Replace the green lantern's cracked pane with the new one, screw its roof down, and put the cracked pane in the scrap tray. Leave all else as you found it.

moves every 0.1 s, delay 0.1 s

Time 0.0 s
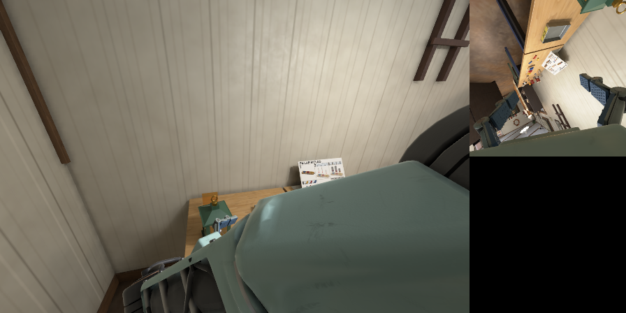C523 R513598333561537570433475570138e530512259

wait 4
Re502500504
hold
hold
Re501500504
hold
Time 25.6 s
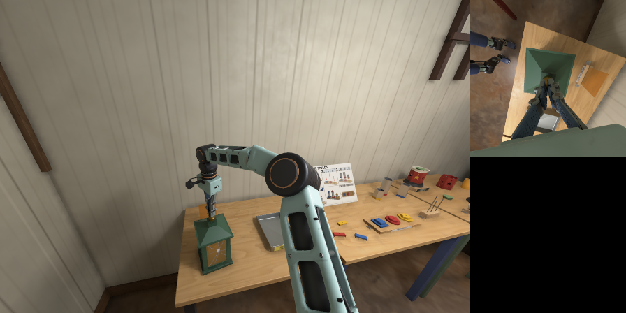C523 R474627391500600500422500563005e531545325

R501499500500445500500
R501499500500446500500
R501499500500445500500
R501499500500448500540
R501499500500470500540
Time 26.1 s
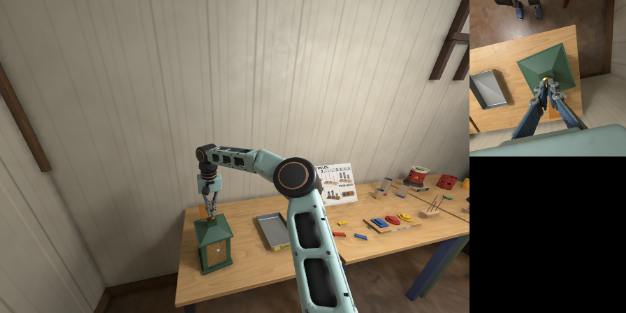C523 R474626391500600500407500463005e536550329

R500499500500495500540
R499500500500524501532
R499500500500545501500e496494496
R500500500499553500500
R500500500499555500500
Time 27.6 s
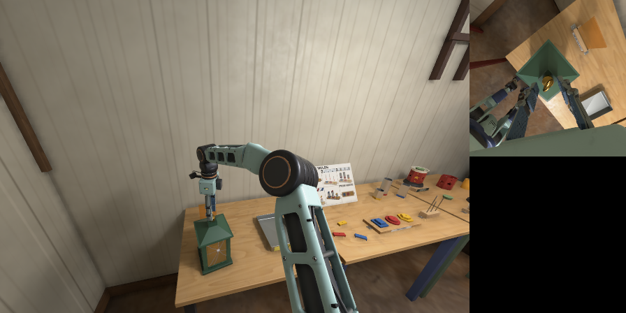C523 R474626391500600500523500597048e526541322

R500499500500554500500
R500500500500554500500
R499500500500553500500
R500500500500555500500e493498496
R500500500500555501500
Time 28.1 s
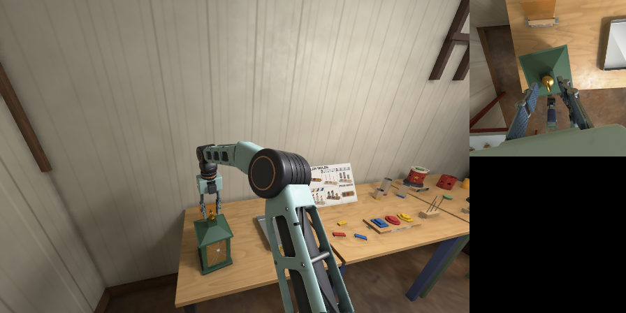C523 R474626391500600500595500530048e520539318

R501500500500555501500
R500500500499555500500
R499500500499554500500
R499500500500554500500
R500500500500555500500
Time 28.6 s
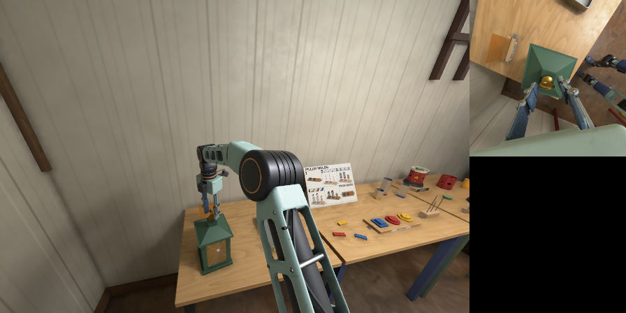C523 R474626391500600499574499433048e515538316

R500500500500554500500
R500500500500555500500
R500500500500555500500
R500500500500551500500
R500500500500532500500
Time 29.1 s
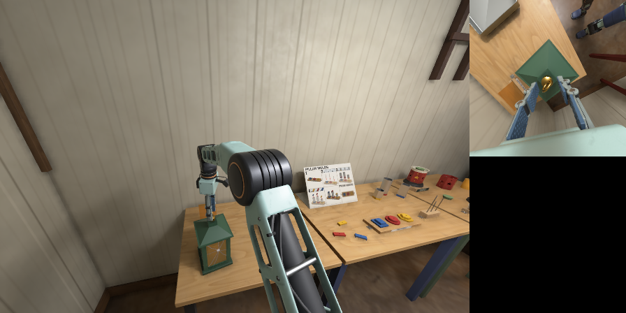C523 R474626391500600500491500400048e509537313

R500500500500511500500
hold
R500500500500499500460
R500500500500499500460
R500500500500500500460
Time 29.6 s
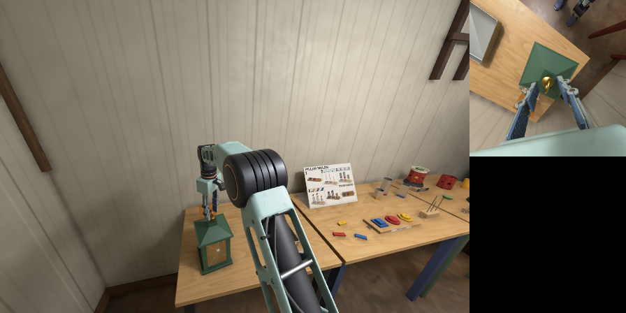C523 R474626391500600500453500412045e508537312

R500500500500500500464
hold
hold
hold
hold
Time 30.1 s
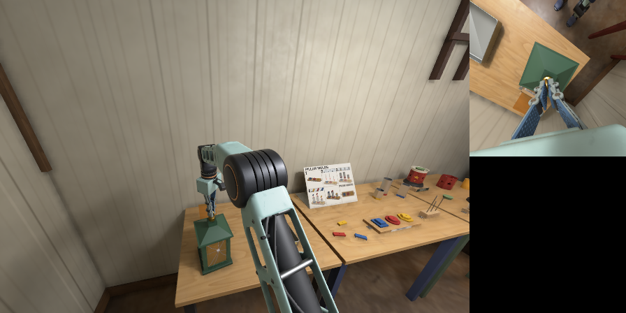C523 R474626391500600500453500412005e508537312

hold
hold
R499499499500477500500
R499499499500454500500
R499499499500445500500e514500505
R499499499500445500500
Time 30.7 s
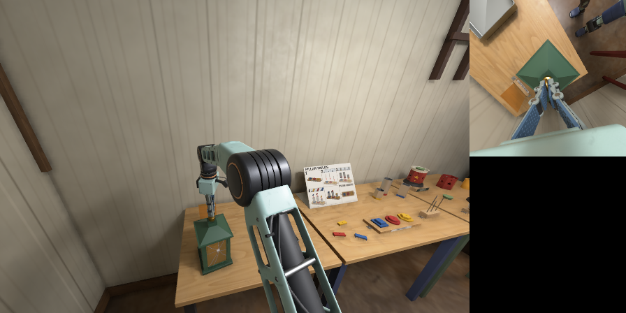C523 R474626391500600500495500400005e509537313

R499499499500444500500
R499499499500445500500
R499499498500444500500
R499499498500445500500
R500499498500443500500
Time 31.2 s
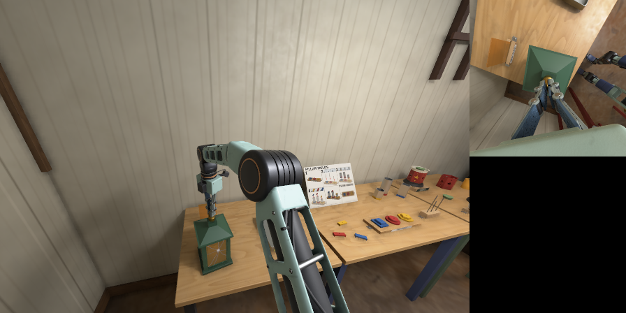C523 R474626391500600500584500445005e515538315

R500499498500444500500
R500499498501445500500
R500499498501445500500
R500499498500445500500e513504506
R501499498500445500500
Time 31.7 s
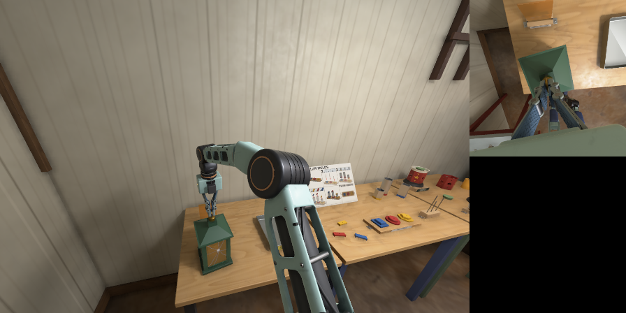C523 R474626391500600500589500545005e520539318

R501499498500443500500
R501499498500443500500
R501499498500444500500
R501499499500445500500
R501499499500444500500e513508508
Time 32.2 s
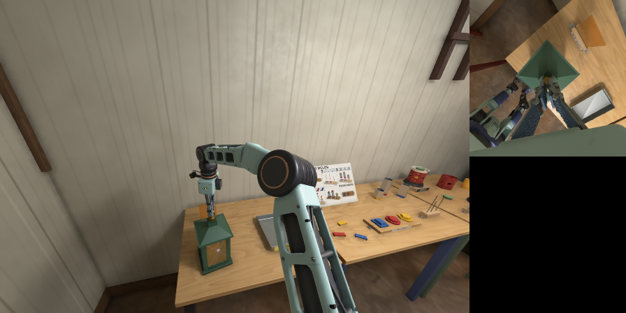C523 R474626391500600500516500599005e526542322

R502499499500445500500
R502499499500445500500
R501499499501445500500
R501499500501445500500
R501499500500445500500
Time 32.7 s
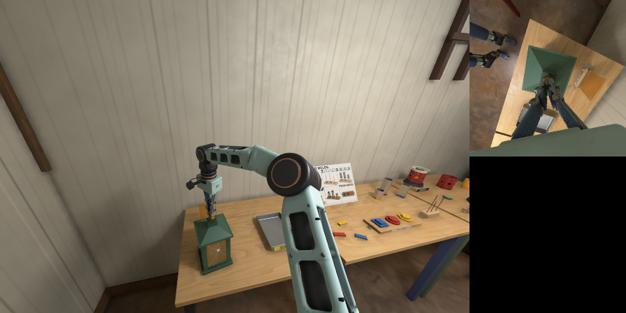C523 R474626391500600500416500555005e532545325

R501499500500445500500
R501499500501445500500e511510507
R501499500500445500500
R501499500500449500540
R501499500500469500540
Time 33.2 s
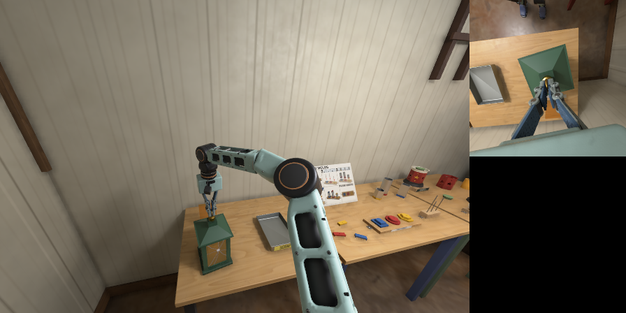C523 R474626391500600500406500465005e536550329

R500499500500495500540
R499500500500522501535
R499500500500541501500
R500500499499549500500
R500500499499551500500e493494496
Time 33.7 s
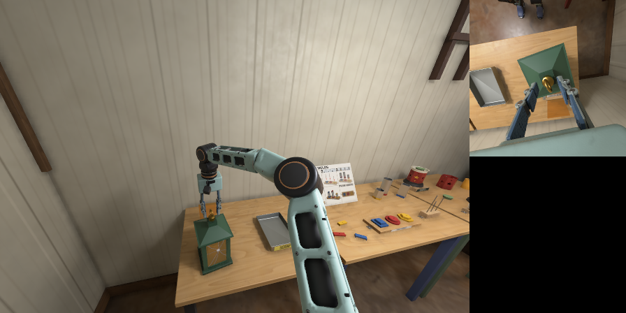C523 R474626391500600500405500469048e536550329

R500500500500550500500
R501500500500550500500
R500500500500550500500
R499500500500551500500
R500500500500551500500
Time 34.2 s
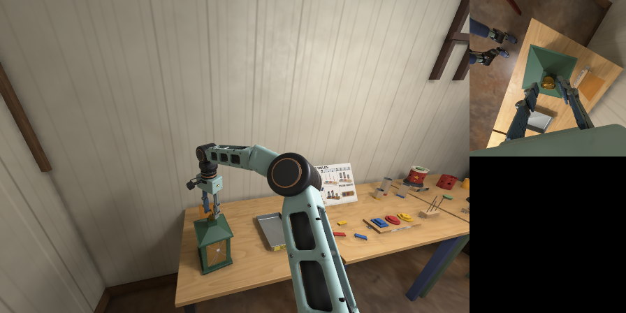C523 R474626391500600500427500568047e532545325

R500500500500549500500
R500500500499550500500e494496496
R500499500500550501500
R500500500500551500500
R499500500500546500500
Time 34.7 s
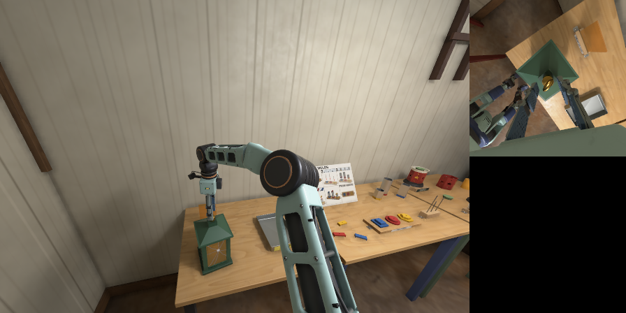C523 R474626391500600500515500599047e527542322

R499500500500528500500
R501500500500510500500
hold
R500500500500499500460
R500500500500499500460
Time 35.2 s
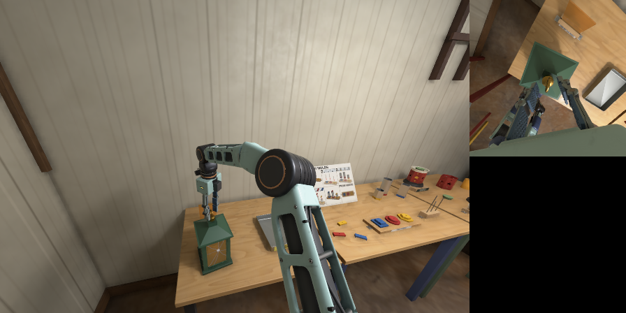C523 R474626391500600500548500588047e525540321

R500500500500500500460
R500500500500500500465
hold
hold
hold
